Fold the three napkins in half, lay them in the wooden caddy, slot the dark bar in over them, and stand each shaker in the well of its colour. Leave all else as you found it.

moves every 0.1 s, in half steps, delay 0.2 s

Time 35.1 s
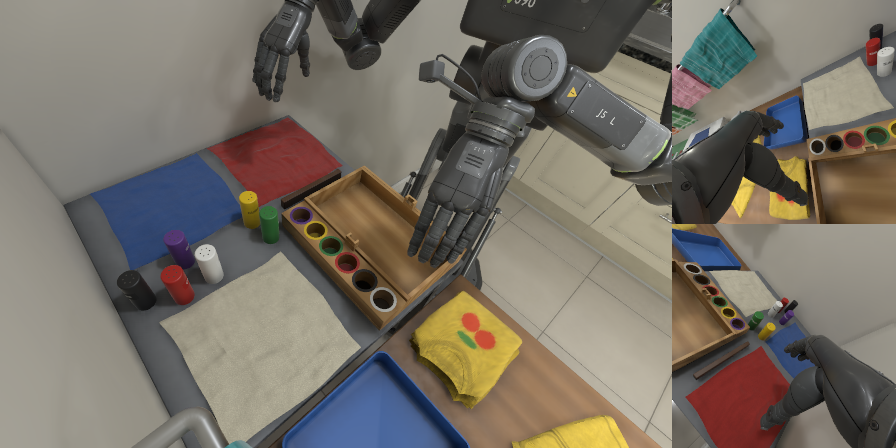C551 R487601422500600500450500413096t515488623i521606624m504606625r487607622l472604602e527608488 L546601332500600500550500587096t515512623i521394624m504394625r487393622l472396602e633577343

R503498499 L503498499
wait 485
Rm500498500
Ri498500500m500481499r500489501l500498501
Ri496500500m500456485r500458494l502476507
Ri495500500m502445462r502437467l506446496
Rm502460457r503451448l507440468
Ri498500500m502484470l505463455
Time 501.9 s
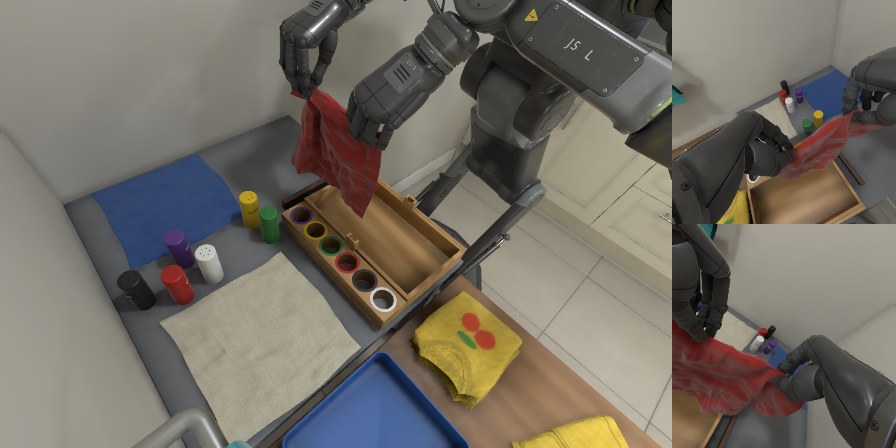C551 R497584388491598485425483436000t517540624i523551626m508550626r487547622l473549609e511580480 L520583364491594534580486559000t517455622i522443626m504449624r488452622l472450609e607550316

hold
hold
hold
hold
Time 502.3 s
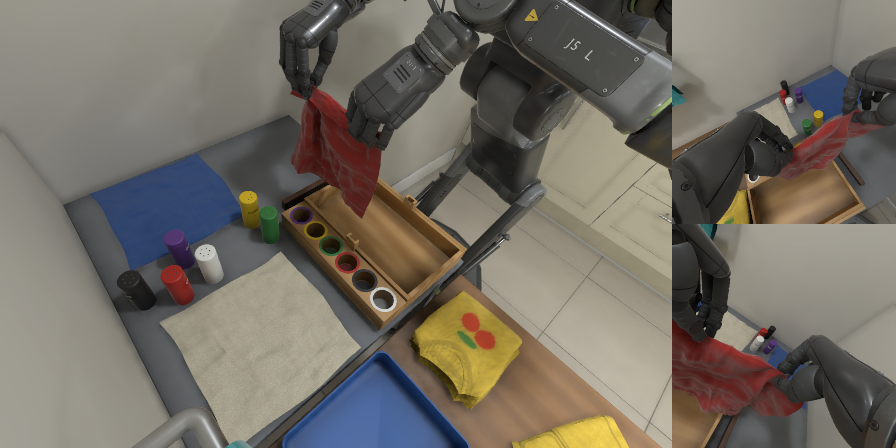C551 R497584388491598485425483436000t517540624i523551626m508550626r487547622l473549609e511580480 L520583364491594534580486559000t517455622i522443626m504449624r488452622l472450609e607550316

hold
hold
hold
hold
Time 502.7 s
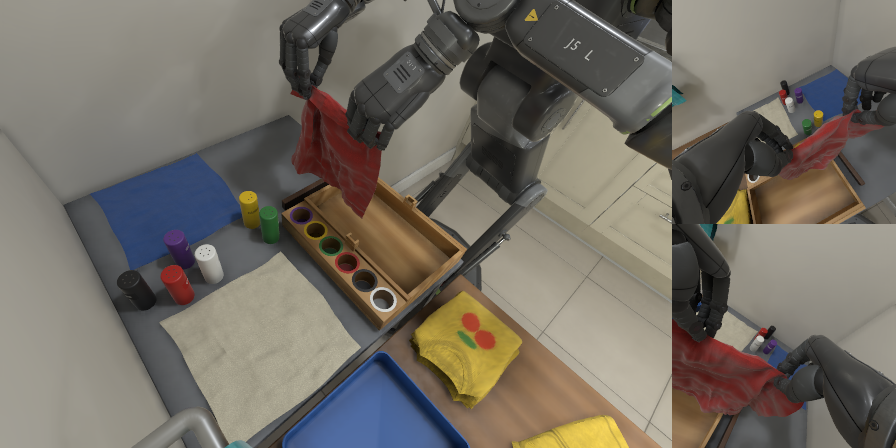C551 R497584388491598485425483436000t517540624i523551626m508550626r487547622l473549609e511580480 L520583364491594534580486559000t517455622i522443626m504449624r488452622l472450609e607550316

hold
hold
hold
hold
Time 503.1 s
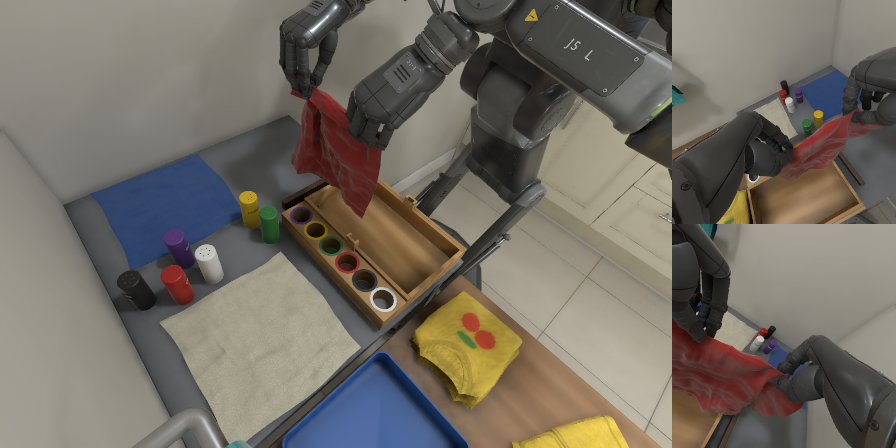C551 R497584388491598485425483436000t517540624i523551626m508550626r487547622l473549609e511580480 L520583364491594534580486559000t517455622i522443626m504449624r488452622l472450609e607550316

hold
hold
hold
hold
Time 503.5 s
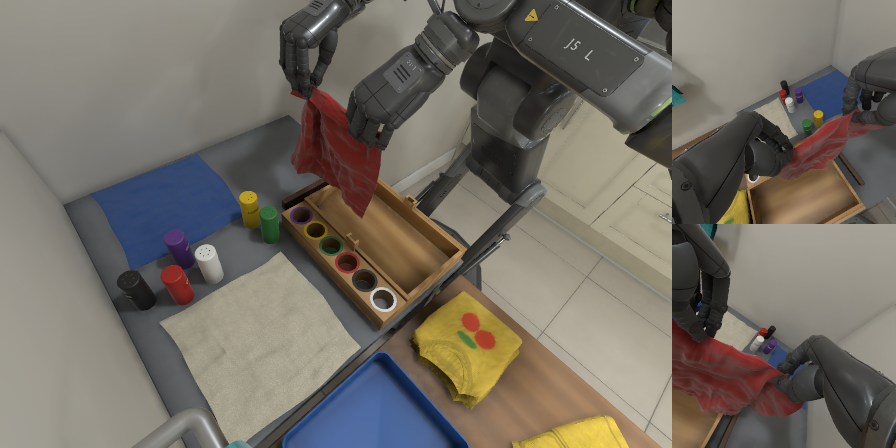C551 R497584388491598485425483436000t517540624i523551626m508550626r487547622l473549609e511580480 L520583364491594534580486559000t517455622i522443626m504449624r488452622l472450609e607550316

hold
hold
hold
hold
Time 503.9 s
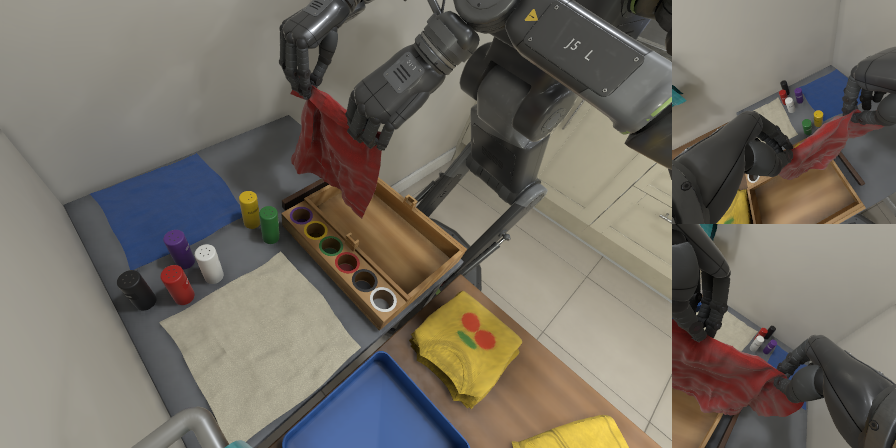C551 R497584388491598485425483436000t517540624i523551626m508550626r487547622l473549609e511580480 L520583364491594534580486559000t517455622i522443626m504449624r488452622l472450609e607550316

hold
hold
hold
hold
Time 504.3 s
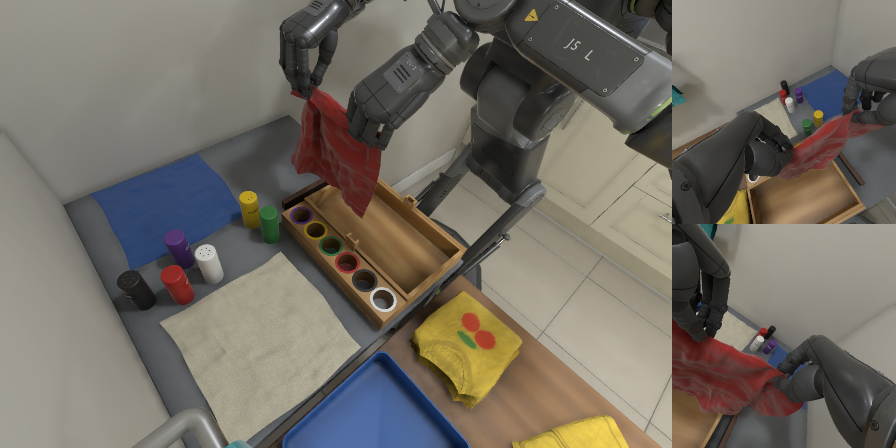C551 R497584388491598485425483436000t517540624i523551626m508550626r487547622l473549609e511580480 L520583364491594534580486559000t517455622i522443626m504449624r488452622l472450609e607550316

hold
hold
R501496503e517522485
R501494503e538548467
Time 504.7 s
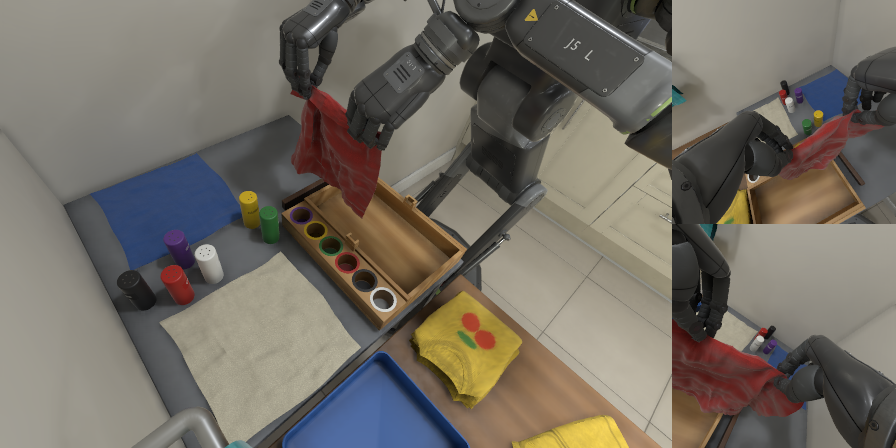C551 R497584388491598485425483436000t517540624i523551626m508550626r487547622l473549609e511580480 L520583364491594534580486559000t517455622i522443626m504449624r488452622l472450609e607550316

Re553562453
Re560560451
Re563554446
Re567548443
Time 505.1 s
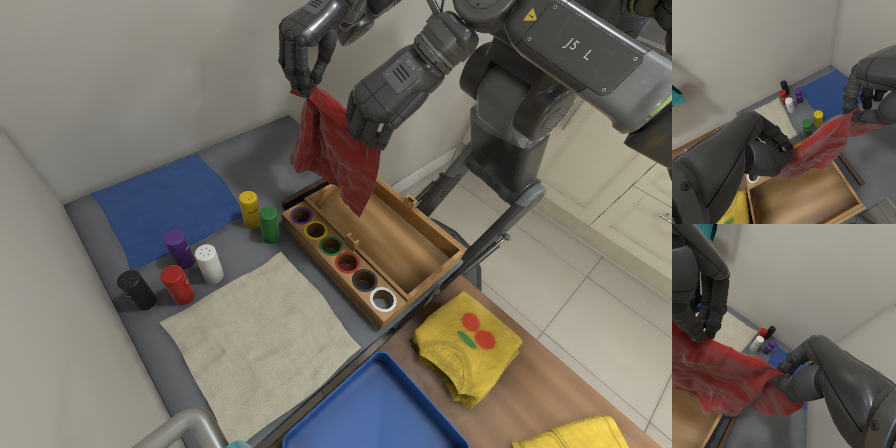C551 R496583389491598485425483436000t517540624i523551626m508550626r487547622l473549609e517587475 L520583364491594534580486559000t517455622i522443626m504449624r488452622l472450609e607550316

Re568542442
Re559530448
hold
hold
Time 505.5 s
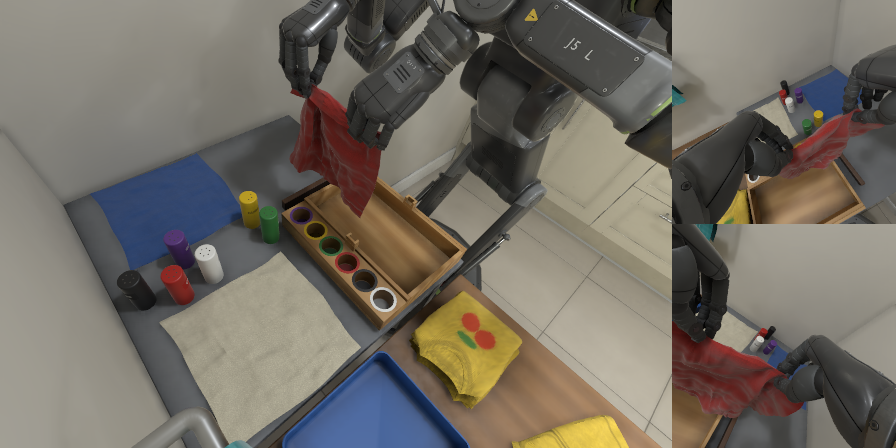C551 R497583389491598485425483436000t517540624i523551626m508550626r487547622l473549609e530597464 L520583364491594534580486559000t517455622i522443626m504449624r488452622l472450609e607550316

R501498503
hold
hold
hold
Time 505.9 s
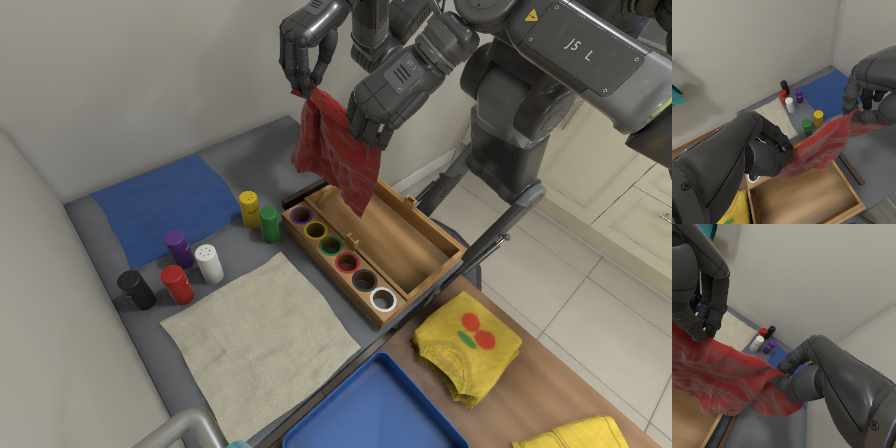C551 R497584389491598485425483436000t517540624i523551626m508550626r487547622l473549609e535599461 L520583364491594534580486559000t517455622i522443626m504449624r488452622l472450609e607550316

hold
hold
hold
hold
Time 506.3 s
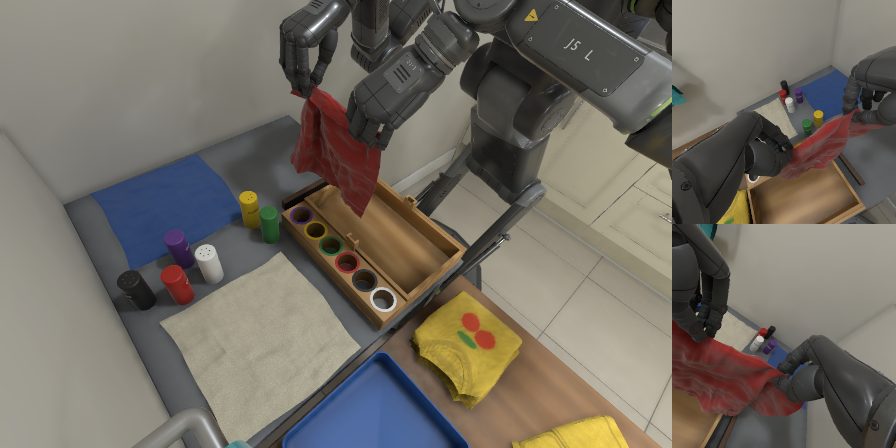C551 R497584388491598485425483436000t517540624i523551626m508550626r487547622l473549609e535599461 L520583364491594534580486559000t517455622i522443626m504449624r488452622l472450609e607550316

hold
hold
hold
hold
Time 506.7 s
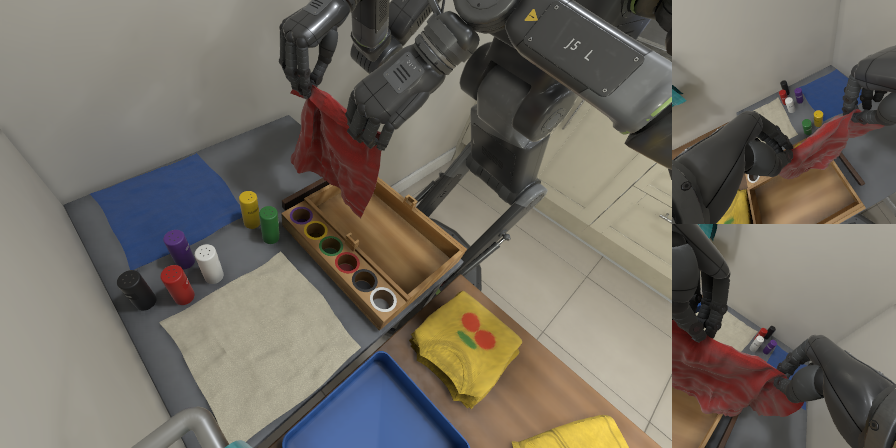C551 R497584389491598485425483436000t517540624i523551626m508550626r487547622l473549609e535599461 L520583364491594534580486559000t517455622i522443626m504449624r488452622l472450609e607550316

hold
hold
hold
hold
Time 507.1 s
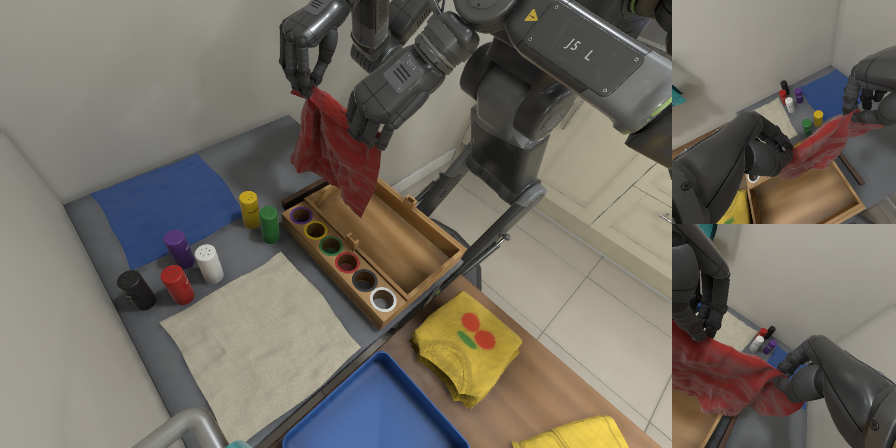C551 R497584388491598485425483436000t517540624i523551626m508550626r487547622l473549609e535599461 L520583364491594534580486559000t517455622i522443626m504449624r488452622l472450609e607550316

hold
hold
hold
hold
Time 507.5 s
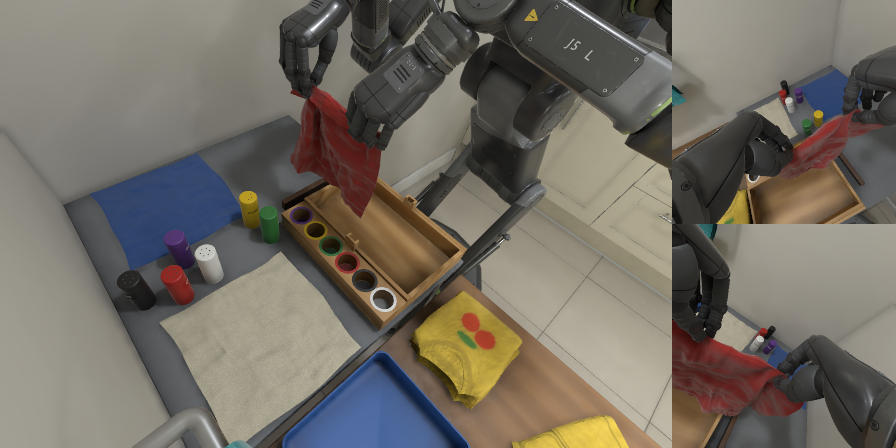C551 R497584389491598485425483436000t517540624i523551626m508550626r487547622l473549609e535599461 L520583364491594534580486559000t517455622i522443626m504449624r488452622l472450609e607550316

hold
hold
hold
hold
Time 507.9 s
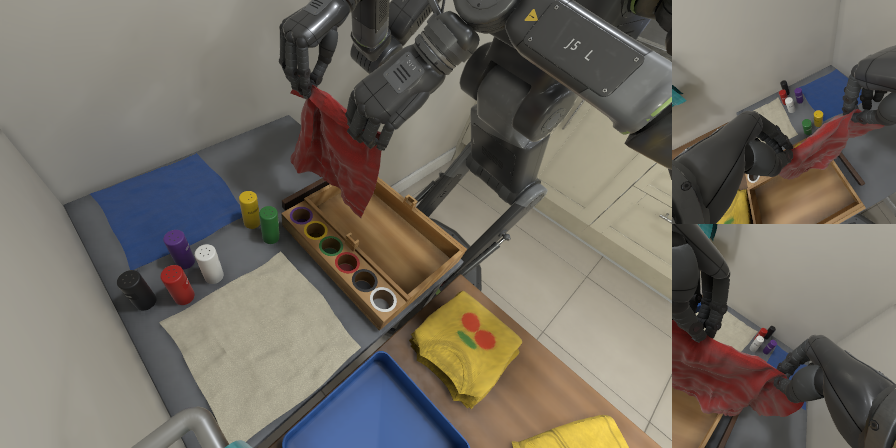C551 R497584389491598485425483436000t517540624i523551626m508550626r487547622l473549609e535599461 L520583364491594534580486559000t517455622i522443626m504449624r488452622l472450609e607550316

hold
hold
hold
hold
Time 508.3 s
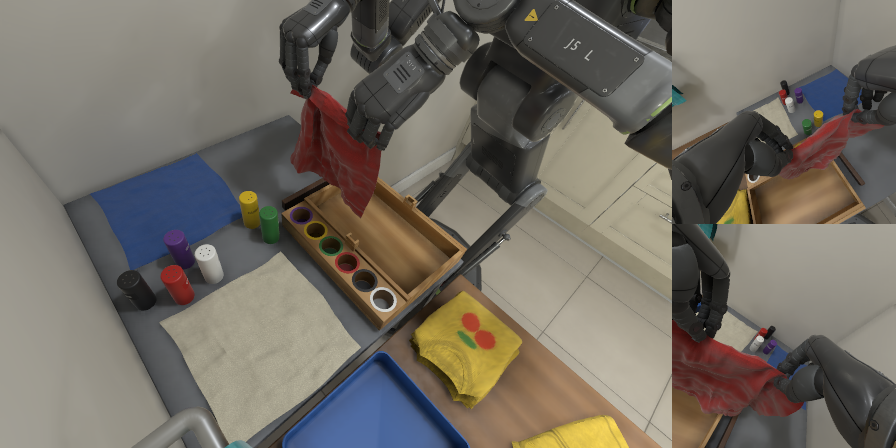C551 R497584388491598485425483436000t517540624i523551626m508550626r487547622l473549609e535599461 L520583364491594534580486559000t517455622i522443626m504449624r488452622l472450609e607550316

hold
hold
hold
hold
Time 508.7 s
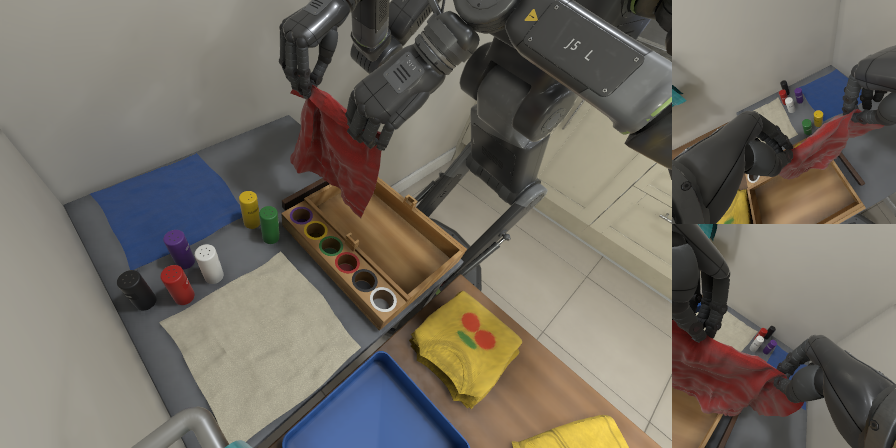C551 R497584388491598485425483436000t517540624i523551626m508550626r487547622l473549609e535599461 L520583364491594534580486559000t517455622i522443626m504449624r488452622l472450609e607550316

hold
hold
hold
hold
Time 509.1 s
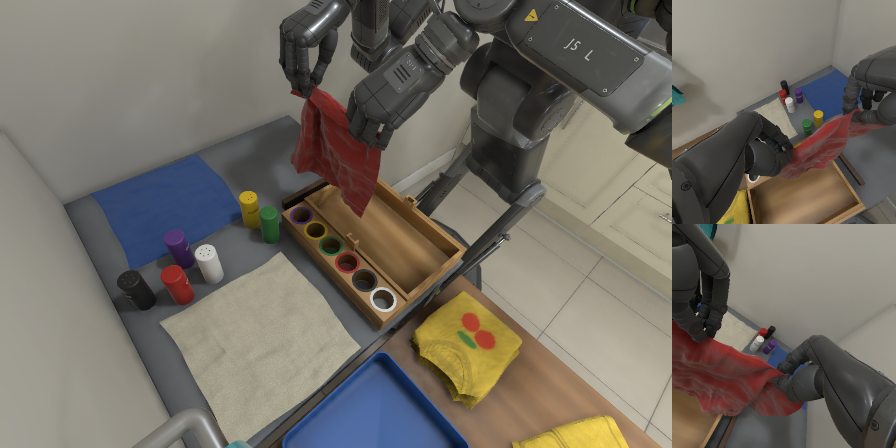C551 R497584388491598485425483436000t517540624i523551626m508550626r487547622l473549609e535599461 L520583364491594534580486559000t517455622i522443626m504449624r488452622l472450609e607550316

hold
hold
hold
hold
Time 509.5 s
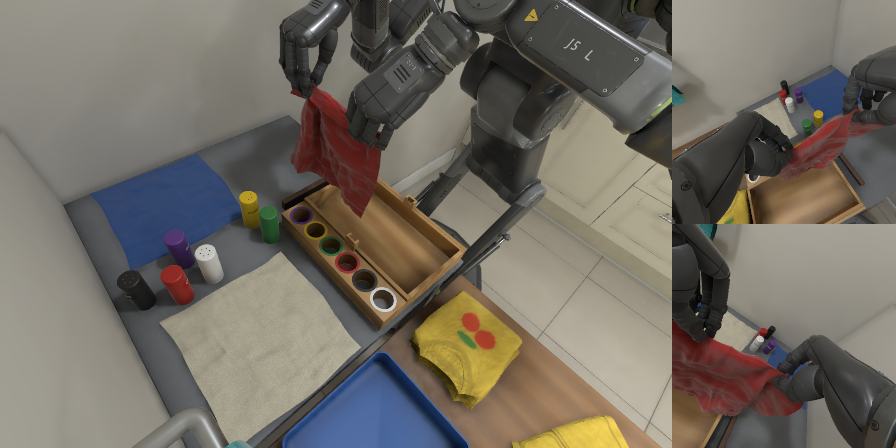C551 R497584388491598485425483436000t517540624i523551626m508550626r487547622l473549609e535599461 L520583364491594534580486559000t517455622i522443626m504449624r488452622l472450609e607550316

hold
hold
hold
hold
